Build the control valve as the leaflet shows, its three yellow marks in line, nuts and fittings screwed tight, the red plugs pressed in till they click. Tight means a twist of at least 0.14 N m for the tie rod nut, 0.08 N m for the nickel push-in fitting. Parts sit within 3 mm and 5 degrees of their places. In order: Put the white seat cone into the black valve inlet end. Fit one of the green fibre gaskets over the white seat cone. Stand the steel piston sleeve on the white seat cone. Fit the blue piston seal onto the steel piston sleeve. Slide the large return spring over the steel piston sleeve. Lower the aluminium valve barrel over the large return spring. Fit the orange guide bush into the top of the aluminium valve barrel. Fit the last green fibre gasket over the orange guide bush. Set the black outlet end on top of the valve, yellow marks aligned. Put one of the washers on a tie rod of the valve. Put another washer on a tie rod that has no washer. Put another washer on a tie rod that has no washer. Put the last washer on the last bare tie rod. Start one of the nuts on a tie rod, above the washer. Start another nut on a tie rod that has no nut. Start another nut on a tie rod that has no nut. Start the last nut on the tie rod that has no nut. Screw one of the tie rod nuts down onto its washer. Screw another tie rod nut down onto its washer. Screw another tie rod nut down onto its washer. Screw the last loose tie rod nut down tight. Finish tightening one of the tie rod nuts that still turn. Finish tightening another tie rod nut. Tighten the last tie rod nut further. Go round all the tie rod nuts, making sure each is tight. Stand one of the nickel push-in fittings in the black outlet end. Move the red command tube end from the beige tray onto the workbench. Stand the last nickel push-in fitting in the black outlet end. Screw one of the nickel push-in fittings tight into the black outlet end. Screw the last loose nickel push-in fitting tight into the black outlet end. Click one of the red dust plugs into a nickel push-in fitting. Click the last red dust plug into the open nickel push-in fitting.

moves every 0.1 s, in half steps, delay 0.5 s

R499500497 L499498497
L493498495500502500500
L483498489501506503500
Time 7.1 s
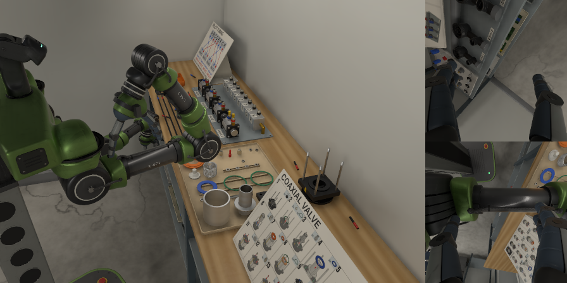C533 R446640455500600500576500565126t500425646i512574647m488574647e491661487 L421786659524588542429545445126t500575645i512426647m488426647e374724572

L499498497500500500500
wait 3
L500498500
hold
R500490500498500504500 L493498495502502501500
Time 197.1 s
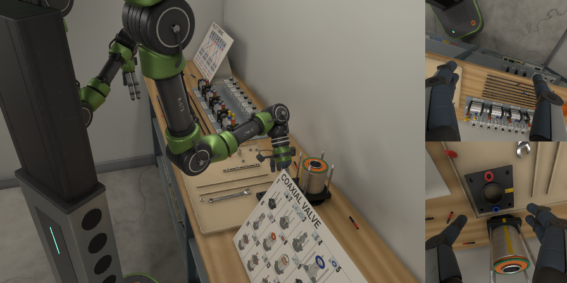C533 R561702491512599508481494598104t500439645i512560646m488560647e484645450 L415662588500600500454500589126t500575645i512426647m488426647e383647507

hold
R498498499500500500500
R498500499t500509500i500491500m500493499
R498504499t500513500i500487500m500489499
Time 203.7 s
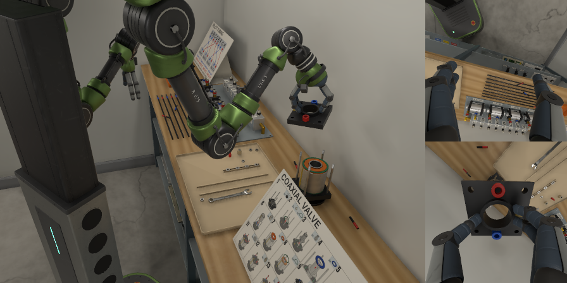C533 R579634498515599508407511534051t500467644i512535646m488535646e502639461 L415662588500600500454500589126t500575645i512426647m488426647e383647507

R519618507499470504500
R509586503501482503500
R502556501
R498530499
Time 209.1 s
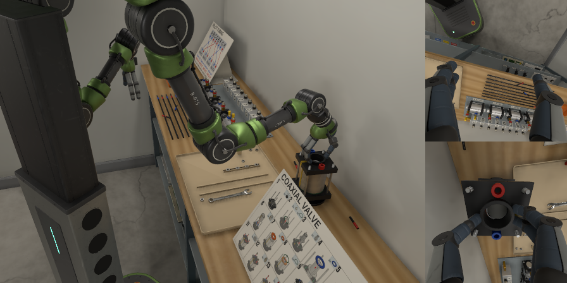C533 R593686503499600500403499474052t500466645i512535647m488534647e501640457 L415662588500600500454500589126t500575645i512426647m488426647e383647507

hold
Rt500509500i500492500m500492500
R496496499t500512500i500488500m500488500
R498494499t500511500i500489500m500489500
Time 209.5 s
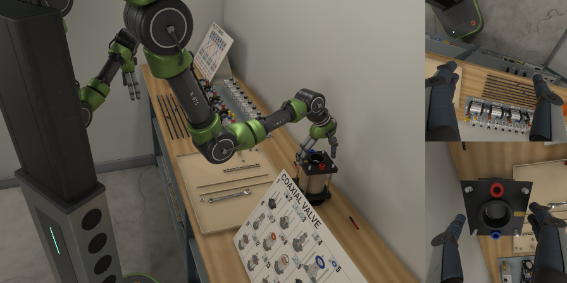C533 R593685503499600500403499474113t500435648i512565649m488565649e501640457 L414662588500600500454500589126t500575645i512426647m488426647e383647507

R498492499t500510499i500490499m500490499
R497484503t500511500i500489500m500489500
R489474507t500511500i500489500m500489500
R472468524t500512500i500488500m500488500
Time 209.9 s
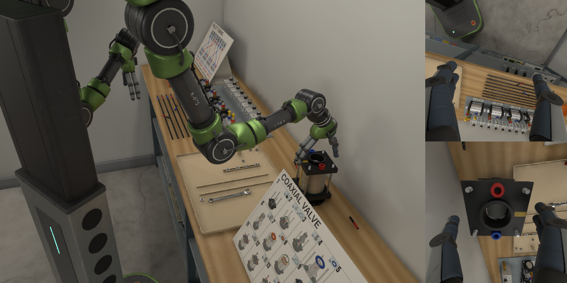C533 R593686503499600500403499474126t500426646i512572647m488571647e501640457 L415662588500600500454500589126t500575645i512426647m488426647e383647507

R447470544t500511498i500489497m500489497
R422476572500498500500t500511493i500489492m500489492
R400484591t500512487i500487486m500487486
R387492603t500513486i500488487m500488487
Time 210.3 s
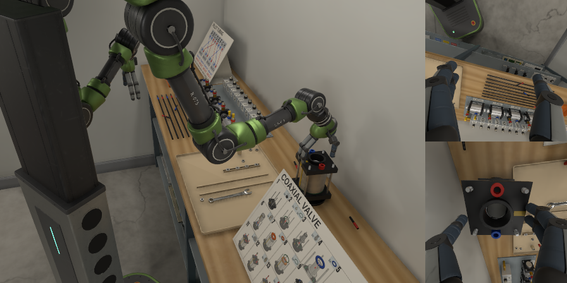C533 R593685503499600500403499474098t500442646i512557647m488556647e501640457 L415662588500600500454500589126t500575645i512426647m488426647e383647507

R381496609t500512490i500489491m500489491
R378500611500498500500t500511495i500490496m500490496
R381504609t500510498i500491499m500490499
R391524598t500506500i500495500m500495500
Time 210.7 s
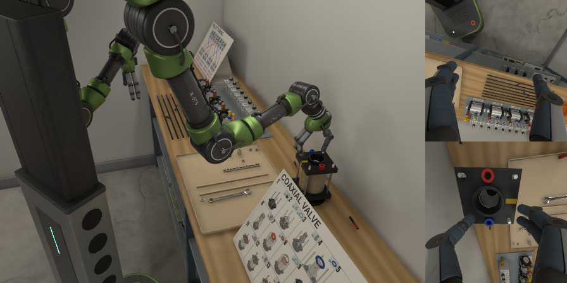C533 R587681509499600500403499474069t500456644i512542644m488542644e499640458 L415662588500600500454500589126t500575645i512426647m488426647e383647507

R407552585t500505500i500495500m500495500
R426588568501500498500t500502499i500498499m500498499
R442620553t500508496i500494498m500494498
R453640540t500503499i500498499m500498499
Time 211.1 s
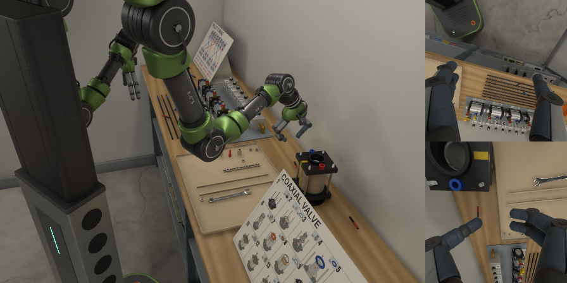C533 R570680525500600499404499473040t500471630i512528631m488527631e493642461 L415662588500600500454500589126t500575645i512426647m488426647e383647507

R460646532t500507497i500495498m500495498
R467632526t500500501i500499500m500499500
R474604518t500504498i500496499m500496499
R481570512t500497503i500501502m500502502
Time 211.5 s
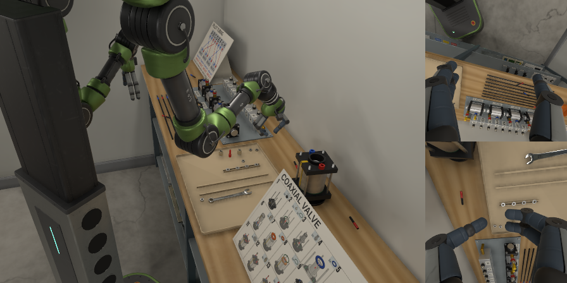C533 R555686539500600499404500473026t500478630i512521631m488521631e488642465 L414662588500600500454500589126t500575645i512426647m488426647e383647507

hold
hold
Rt500498501
R499500497
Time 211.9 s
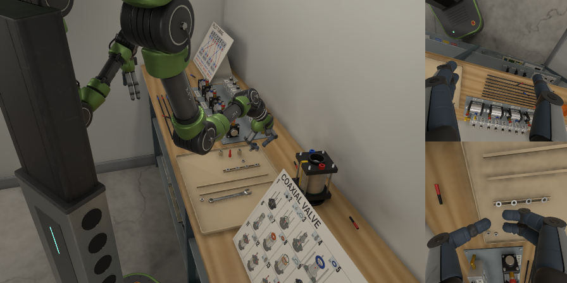C533 R548708546500600499404500473016t500484627i512517629m488517629e487641468 L415662588500600500454500589126t500575645i512426647m488426647e383647507

hold
hold
hold
hold
